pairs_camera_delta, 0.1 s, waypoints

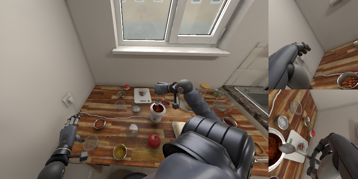R 178 30 651, 17 26 95, -95 -21 23, 0, tips 18 36 106, 19 54 108, 7 44 65, -10 42 58, -21 41 53. L -303 221 521, -2 14 99, 24 96 -13, 96, tips 15 23 117, 21 -117 117, 4 -117 118, -13 -118 115, -27 -112 97. Base. Head -37 41. Camera 682, 0 -75 -66

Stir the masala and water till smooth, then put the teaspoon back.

R: position x=+0 y=+0 z=+0 grip=+1 thumb thumb_x=-1 thumb_y=+4 thumb_z=-2 index index_x=+1 index_y=-5 index_z=-3 middle middle_x=+0 middle_y=+0 middle_z=+0 ring ring_x=+0 ring_y=+0 ring_z=+1 little little_x=+0 little_y=+0 little_z=+0 | L: position x=+0 y=+0 z=+0 rotation rx=+0.0 ry=+0.2 rz=-0.2 thumb thumb_x=-1 thumb_y=+0 thumb_z=+0 index index_x=+0 index_y=-1 index_z=-1 middle middle_x=+0 middle_y=+0 middle_z=+0 little little_x=-1 little_y=-2 little_z=-2 | base forward=+0 left=+0 turn_left=+0.0 | head pan=+0.6 tilt=+0.0
